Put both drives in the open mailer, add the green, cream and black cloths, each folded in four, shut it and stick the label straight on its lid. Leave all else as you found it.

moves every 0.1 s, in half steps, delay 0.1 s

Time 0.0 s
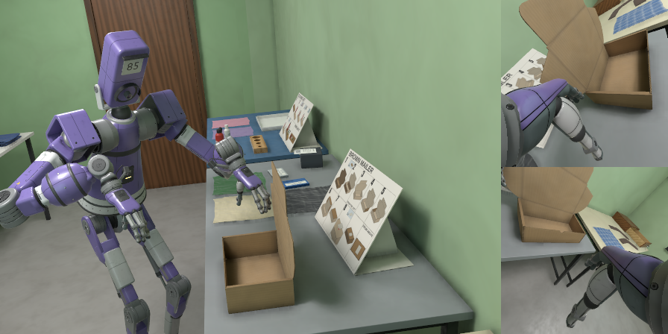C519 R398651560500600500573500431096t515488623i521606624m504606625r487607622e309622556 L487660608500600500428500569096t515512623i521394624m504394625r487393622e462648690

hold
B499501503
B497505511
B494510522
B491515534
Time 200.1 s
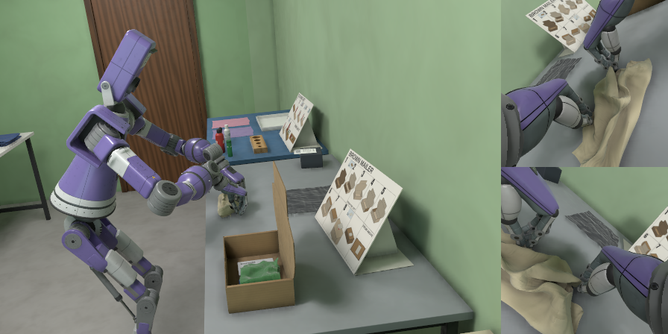C519 R472692671501600500597499522000t516540625i523551626m508549626r487547622e416641596 L468692707501600499414501550000t518460625i523448626m508451626r488453622e393644773

R502484499500502500500 L501486502500494500500
R502476499 L501478502500492500500
R502472499501502497500 L501472502499492498500
R502470499 L503470501499490498500
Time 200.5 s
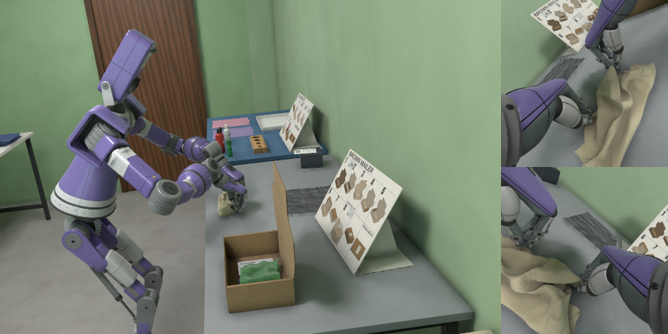C519 R472688671502600500598498521000t516540625i523551626m508549626r487547622e417640596 L468688707502600499411502546000t518460625i523448626m508451626r488453622e393643773

R502470499 L503470503499490498500
R502472499500502500500 L503470501500490500500
R500472500 L503470501500492500500
R500472500499502498500e510486498 L503472501499492498500
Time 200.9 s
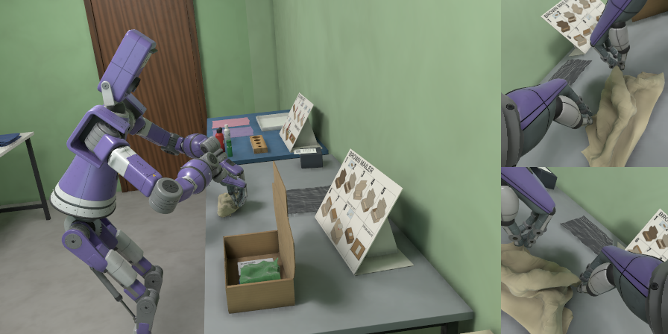C519 R473682671502600500598498520000t516540625i523551626m508549626r487547622e418638595 L469681708502600499408503540000t518460625i523448626m508451626r488453622e394642773

R502472499499502498500 L501474502499492498500
R502478499 L501478502500494500500
R502484499 L501484502500494500500
R500490500 L500490500
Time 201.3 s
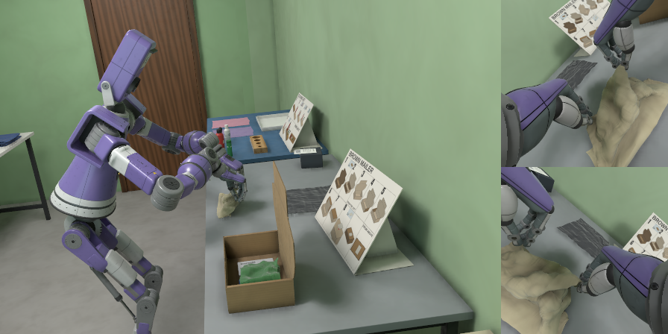C519 R473677671503600500598497519000t516540625i523551626m508549626r487547622e419636595 L469677708503600499407503536000t518460625i523448626m508451626r488453622e395642773

R500496500502502499500 L500496500
hold
R500500500500500500500
hold
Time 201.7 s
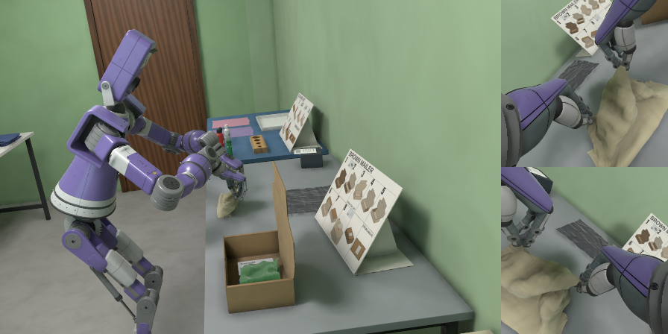C519 R473676671503600501598496519000t516540625i523551626m508549626r487547622e419636595 L469676708503600499406504535000t518460625i523448626m508451626r488453622e395642773

hold
hold
R502494499 L501494502499498498500
R504486498501502497500 L504486505499494498500
R506476495502502495500 L507476506498490496500
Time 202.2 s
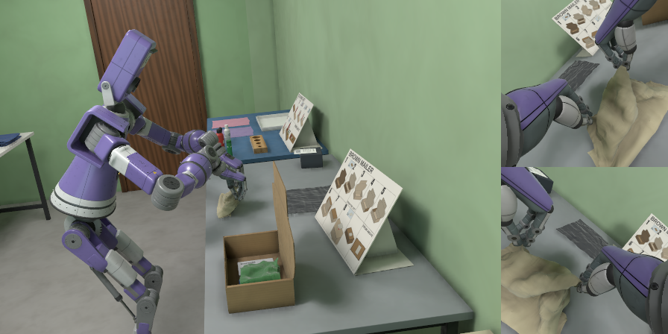C519 R473675671504600501598496518000t516540625i523551626m508549626r487547622e420636595 L469675708504600498406504533000t518460625i523448626m508451626r488453622e395641773

R509468491501504493500 L510468507499488494500e509490505
R513460490501504493500 L510460508499486492500
R514456492500504491500 L511456510499486492500
R514454492500504491500 L513452509499484492500
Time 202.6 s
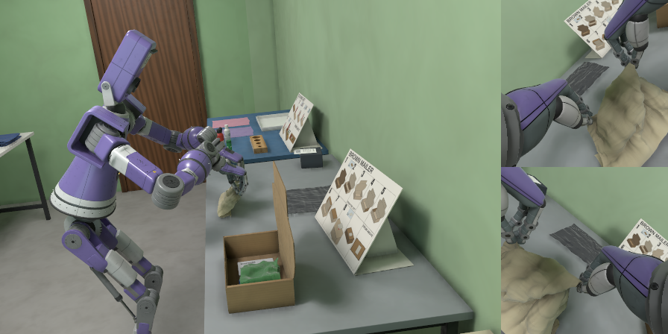C519 R475668669508600502598491516000t516540625i523551626m508549626r487547622e420634594 L471669710508600498404509525000t518460625i523448626m508451626r488453622e397640774

R511454491500504491500 L512454508499484492500
R511452491500504491500e510478493 L511452506499482492500
R510452493503504492500 L510454507499484492500
R509452496503504492500 L511452506498486490500
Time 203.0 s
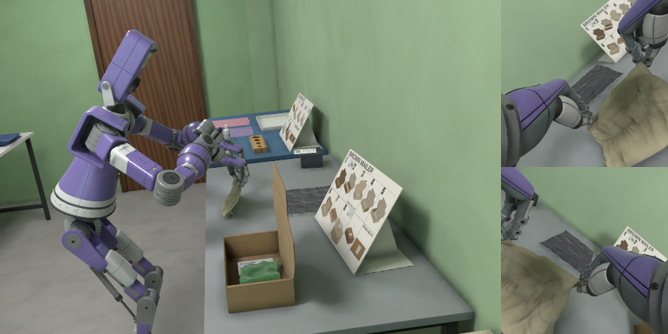C519 R478659667515599501598485513000t516540625i523551626m508549626r487547622e422631593 L474659711514599498402515514000t518459625i523448626m508452626r488453622e399639773

R509452496500504491500 L509452505500488491500
R509452496500502491500 L508452503500490491500
R509450496500502491500 L508450503500490491500
R507452497501502493500 L508452503500492491500
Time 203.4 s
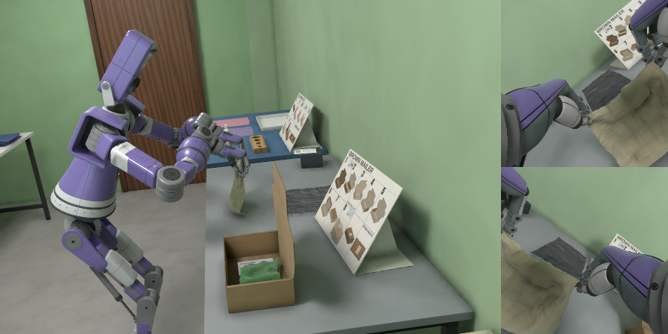C519 R480649666521598502597479511000t516540625i523551626m508549626r487547622e424628593 L476649712521598499402521506000t518459625i523448626m508452626r488453622e402637772

R507452497500502491500 L508452503500492491500
R507452497500502491500e511478500 L508454503501492493500
R508452499500502491500e511476500 L507452501501492493500
R508452499501502493500 L507450501499492492500
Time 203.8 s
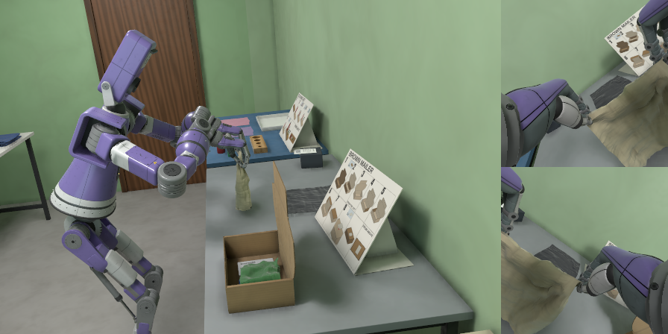C519 R482639666527596502596473510000t516540625i523551626m508549626r487547622e426624593 L478639713527596501404527500000t518459625i523448626m508452626r488453622e405635770

R506452499501502493500 L505450502499492492500
R504456498501502493500 L505456502500492491500
R504460498501500493500 L504462500501492493500
R504472498500500496500 L502472499500494496500e514484496
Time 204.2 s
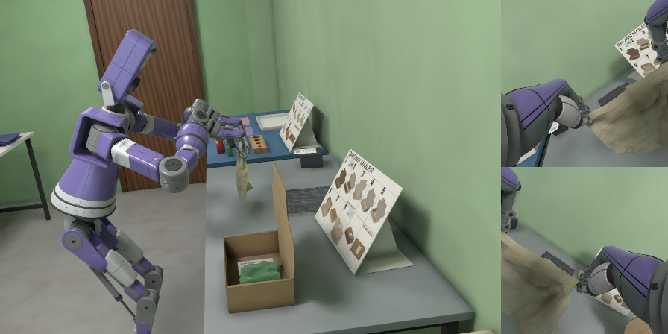C519 R483628665532595503594468508000t516540625i523551626m508549626r487547622e428619593 L479628713533594502406533494000t518459625i523448626m508452626r488453622e410631768

R503480501500500496500 L503480501
R503488501 L501490502
hold
hold
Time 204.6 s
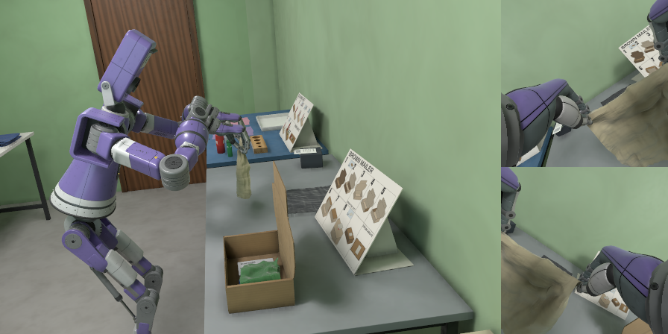C519 R484625666534594503594466508000t516540625i523551626m508549626r487547622e428618594 L480626714534594503406534493000t518459625i523448626m508452626r488453622e411629768

hold
hold
L500500500
hold
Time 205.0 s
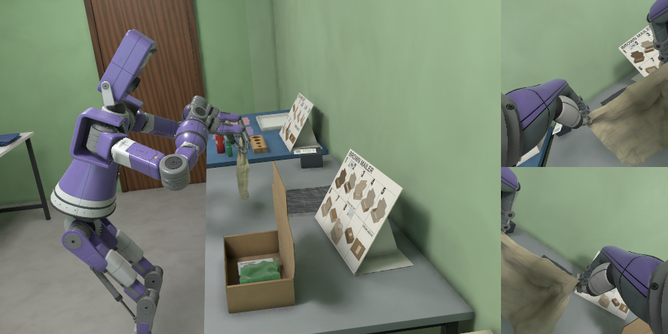C519 R484625665534594503594466508000t516540625i523551626m508549626r487547622e428618594 L480626714534594503406534493000t518459625i523448626m508452626r488453622e411629768

hold
hold
hold
hold
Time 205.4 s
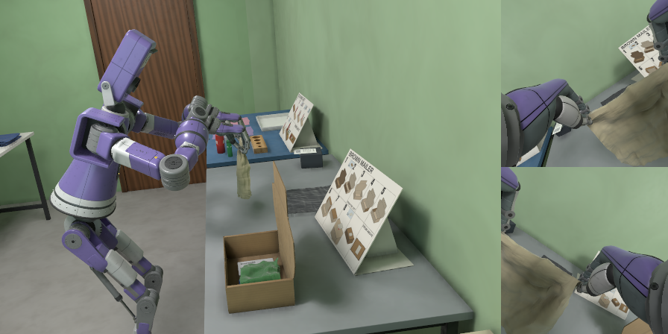C519 R484625665534594503594466508000t516540625i523551626m508549626r487547622e428618594 L480626714534594503406534493000t518459625i523448626m508452626r488453622e411629768

hold
hold
hold
hold
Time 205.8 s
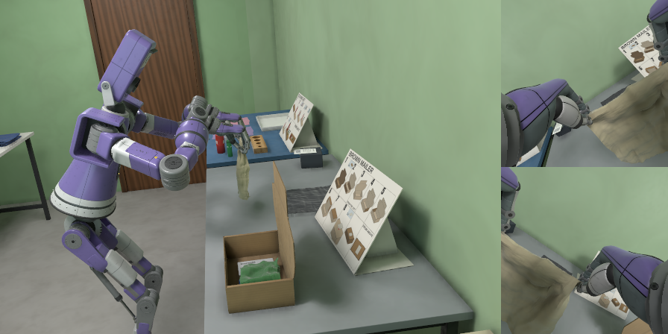C519 R484626665534594503594466508000t516540625i523551626m508549626r487547622e428618594 L480626714534594503406534493000t518459625i523448626m508452626r488453622e411629768

hold
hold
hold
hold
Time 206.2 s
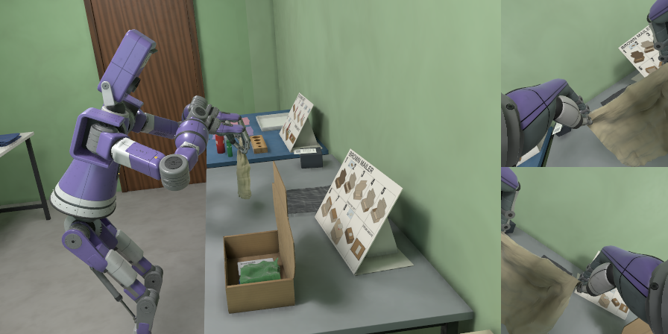C519 R484626665534594503594466508000t516540625i523551626m508549626r487547622e428618594 L480626714534594503406534493000t518459625i523448626m508452626r488453622e411629768

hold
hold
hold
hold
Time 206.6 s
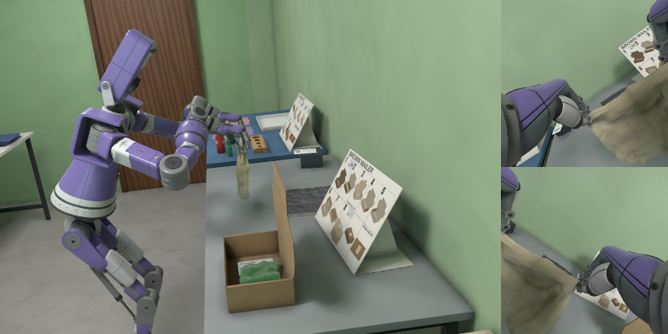C519 R484626665534594503594466508000t516540625i523551626m508549626r487547622e428618594 L480626714534594503406534493000t518459625i523448626m508452626r488453622e411629768

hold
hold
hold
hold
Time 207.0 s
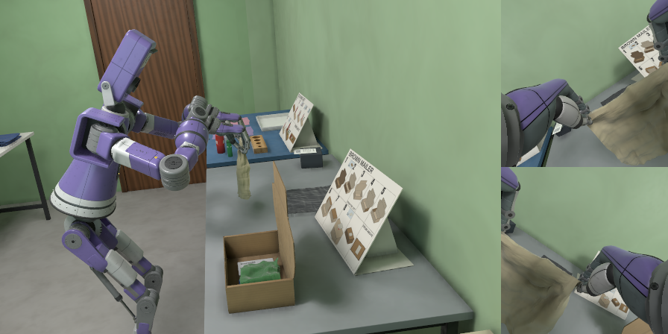C519 R484626665534594503594466508000t516540625i523551626m508549626r487547622e428618594 L480626714534594503406534493000t518459625i523448626m508452626r488453622e411629768

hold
R492500497499500503500 L492500497
R481500493500500504500 L482500495499500503500
R471500489499500507500 L471500489499500507500
R461502487500500509500 L463500486500500509500
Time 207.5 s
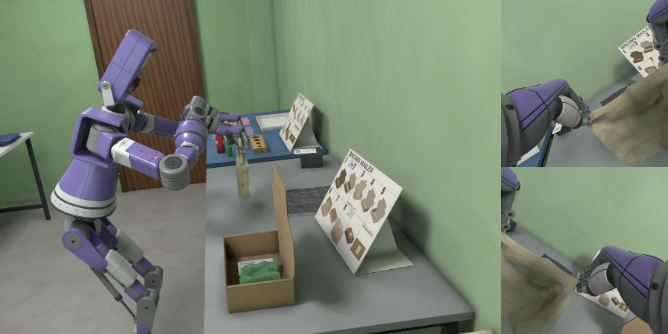C519 R482626665533594503594467508000t516540625i523551626m508549626r487547622e428618593 L478626713533594503406533493000t518459625i523448626m508452626r488453622e411629768

R455502483499500512500 L456500485500500511500
R451504483499500513500e493494485 L451500485499500513500
R451504483498500514500e496492486 L451500483498500516500e513486494
R451506485498500514500e495494489 L451502485498498516500e512476503
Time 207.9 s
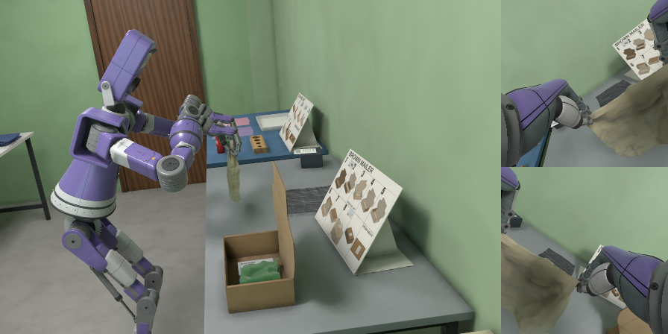C519 R472626661524597502597476508000t516540625i523551626m508549626r487547622e426618590 L468626710525597502403525492000t518459625i523448626m508452626r488453622e413629765

R457508487498500514500e496496491 L455504488499500513500e512470508
R457510489498500514500e496490486 L457504487499500513500e510468508
R458512490498500516500e496478482 L459506488498500516500e510460513
R463510490499502513500e495472480 L462504489498500516500e507454516
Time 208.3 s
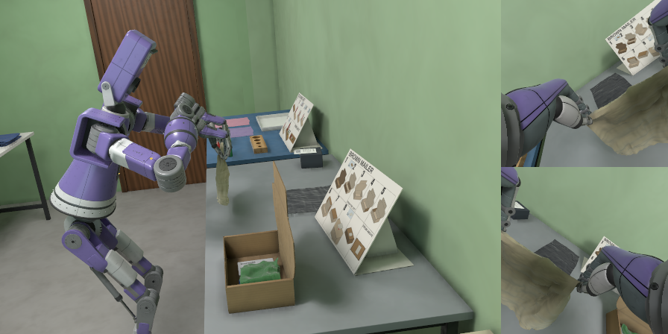C519 R463628659516599501598484509000t516540625i523551626m508549626r487547622e426617588 L459627707516599501402516492000t518459625i523447626m508452626r488453622e415624767

R463514490500502515500e495472480 L463508490498500516500e507458516
R464516492499500513500e496474482 L464508492499500513500e506462513
R464524494498500514500e495478485 L465514491499500513500e502474510
R465532496498500514500e493482484 L465522491499500512500e498480510
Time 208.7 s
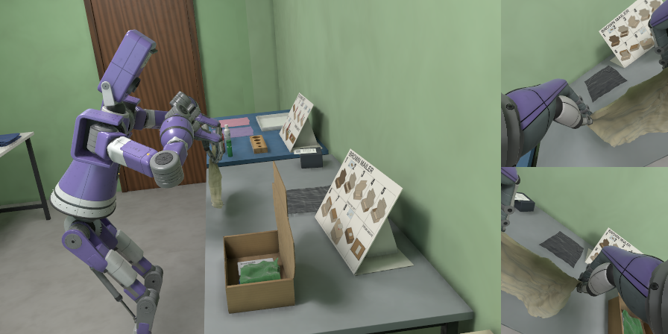C519 R454631657506600500600494508000t516540625i523551626m508549626r487547622e424610583 L450629705505600501400505492000t518459625i523447626m508452626r488453622e417614770

R472538497499500513500e491488484 L473530493497500512500e495484513
R480544500499500512500e493502490 L481538497499500512500e492488517
R493542510 L495538509e483488525
R504542523 L505540522e473486537
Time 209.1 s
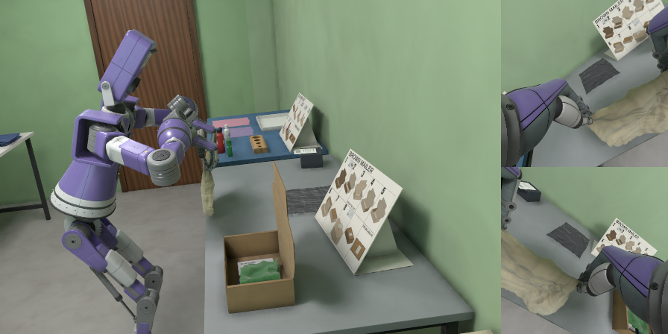C519 R449639656497600499600503508000t516540625i523551626m508549626r487547622e423610582 L445635704497600500400497492000t518459625i523447626m508452626r488453622e415611774

R511540530 L513538529e468488541
R513536529501500497500 L516536530499500498500e466498537
R516532526501500488500 L519532527500500489500e468508530
R516528521503500481500 L519530522501500482500
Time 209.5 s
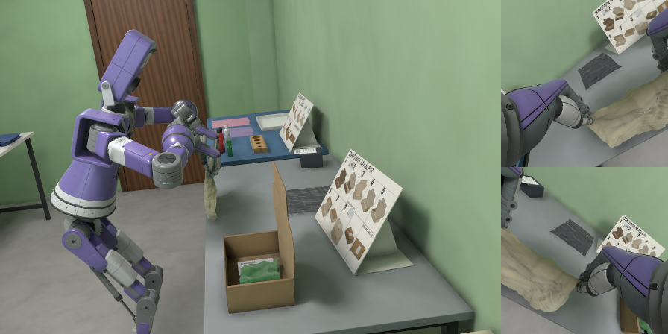C519 R451646661497600499600503508000t516540625i523551626m508549626r487547622e425614585 L447642709498600500400498492000t518459625i523447626m508452626r488453622e410610779

R520526520502500479500 L522528519502500479500
R521524517502500479500 L525524517502500479500
R524526513503500481500 L525526513503500481500
R526526508503500481500 L528528509503500481500
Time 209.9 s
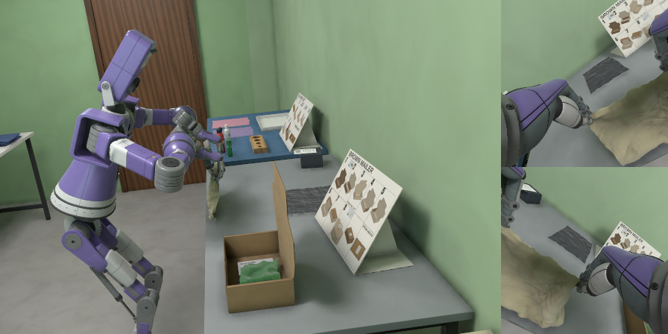C519 R455652666510599500599490508000t516540625i523551626m508549626r487547622e425618588 L452648713510599501401510492000t518459625i523447626m508452626r488453622e404613784

R528528505502500484500 L529530507502500484500e484528503
R530530504501500487500 L534532507501500487500
R533530505501500488500e489524500 L536532506501500488500
R535530504501500488500 L537532503501500488500
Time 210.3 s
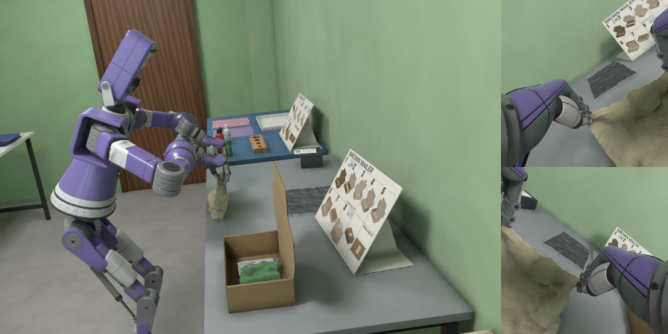C519 R461657667521598501597479508000t516540625i523551626m508549626r487547622e424622589 L458653715521598502403521492000t518459625i523447626m508452626r488453622e401618784

R532528503502500490500 L534528502500500489500
R529524502500500491500 L530526504500500489500
R523518503501500493500 L523520503
R517512503501500493500 L516514502500500496500
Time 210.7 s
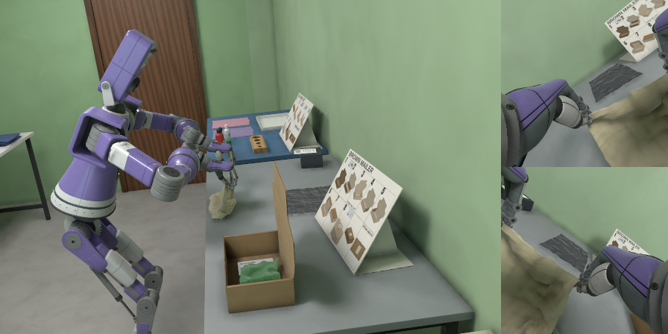C519 R468663668528596502596472508000t516540625i523551626m508549626r487547622e422626589 L466659715529596502405529492000t518459625i523447626m508452626r488453622e400622783

R509506500 L509508500
hold
hold
hold
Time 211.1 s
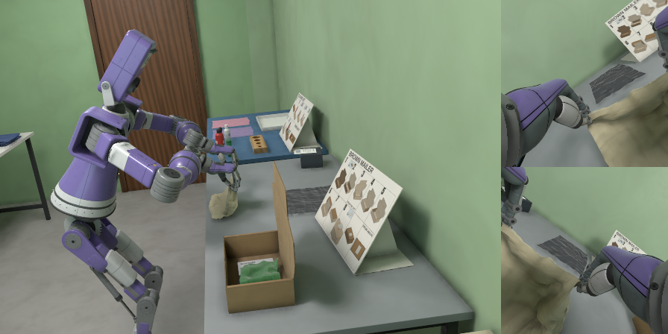C519 R470665668531595502595469508000t516540625i523551626m508549626r487547622e422627589 L468661716530595503405530492000t518459625i523447626m508452626r488453622e400623783

hold
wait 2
R504504500 L504504500501500497500
R510508502499500498500 L512508501
R516514502500500496500 L518516501500500496500
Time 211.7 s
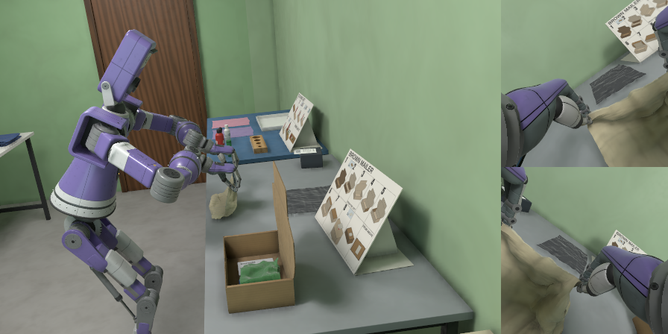C519 R471665668531595502595469508000t516540625i523551626m508549626r487547622e422627589 L469662716531595503405531492000t518459625i523447626m508452626r488453622e400623783

R523518503502500495500 L525520502499500494500
R528522503501500493500 L528526503499500494500
R529522502500500491500 L533528505501500493500
R531524501500500491500e501504506 L535530504501500493500e507510490
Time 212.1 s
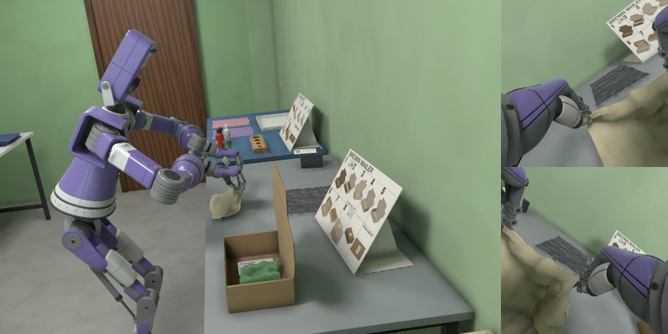C519 R476669669535594503593465508000t516540625i523551626m508549626r487547622e421629590 L474666716535594503407535492000t518459625i523448626m508452626r488453622e400625781

R534522502501500493500 L536530501500500491500e508510488
R534518502501498493500 L537526503500500491500
R532520503500500491500 L535528504500500491500
R530518504500500491500 L535526504500500491500
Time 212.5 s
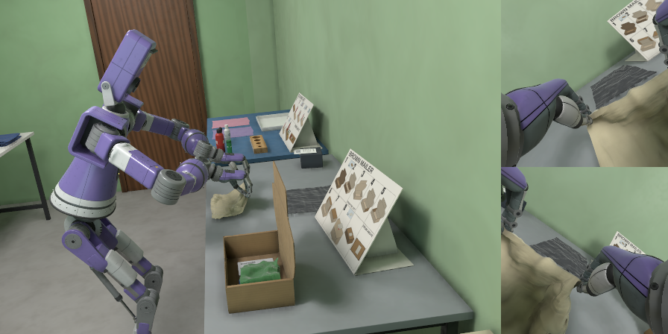C519 R484674669541591503591459508000t516540625i523551626m508549626r487547622e422630593 L483673717541591503409541492000t518459625i523448626m508452626r488453622e402628778

R530516504500500491500 L537526503500500491500
R532514503502500490500 L538524502500500491500
R534516502502500490500 L538524502500500491500
R533514500500500491500 L539524504502500490500
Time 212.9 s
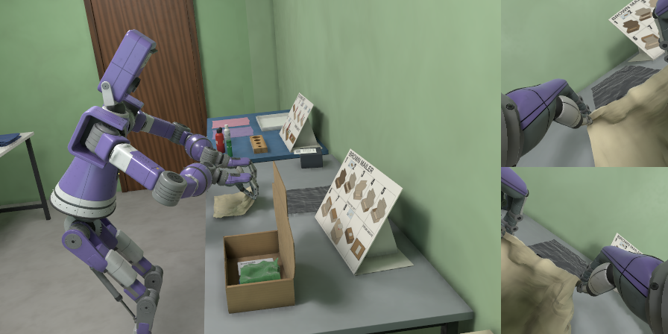C519 R490676670546589504589454507000t516540625i523551626m508549626r487547622e422632595 L490677717545589503411546492000t518459625i523448626m508453626r488453622e403631776

R531512501500500491500 L537524503502500490500e511510482
R528510503500500491500 L534520502500500491500
R525510502501500493500 L530516504499500494500
R518506501502500495500e504498509 L523512503500500496500
